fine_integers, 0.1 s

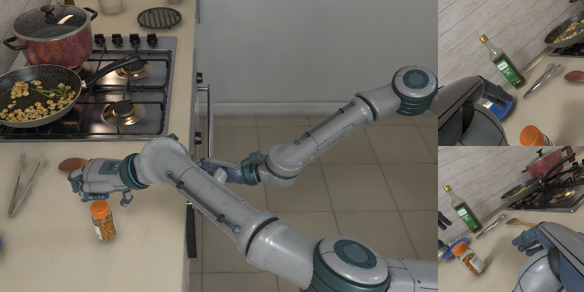R 672 240 82, 26 89 -39, 96 -28 0, 93, tips 15 -10 122, 21 103 119, 4 105 123, -13 105 119, -28 102 98. L 775 389 150, 30 7 -95, -87 -39 -30, 83, tips 15 1 122, 24 -96 121, 6 -96 123, -9 -32 78, -18 -33 71. Camera 255 702 810, 42 -59 -69, -81 -59 1
67197,24027,8177,-17408,-13032,-11569,9310,1487,-978,12203,2124,10339,11906,397,10507,12290,-1252,10537,11946,-2833,10151,9842,77464,38852,15015,-24281,15823,-3174,8260,1506,140,12221,2405,-9622,12135,587,-9617,12307,-879,-3182,7848,-1843,-3252,7085

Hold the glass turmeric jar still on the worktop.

67225,24029,8167,-17408,-13026,-11567,9310,1482,-970,12204,2128,10337,11907,393,10506,12291,-1256,10535,11947,-2835,10149,9843,78154,39191,13273,-25042,16173,-2115,6633,1506,-1060,12221,2405,-8622,12335,587,-8517,12307,-887,-3165,7849,-1781,-3276,7080
